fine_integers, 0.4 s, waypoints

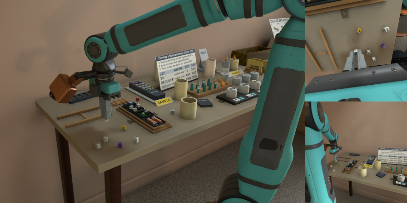R 379 344 69, 0 -1 -100, -92 -40 1, 10. Camera -440 479 470, 86 -31 -39, -33 -94 3
37927,34423,6858,26229,-17139,41,1013

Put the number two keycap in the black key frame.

41766,24299,8800,25881,-17691,-13,806
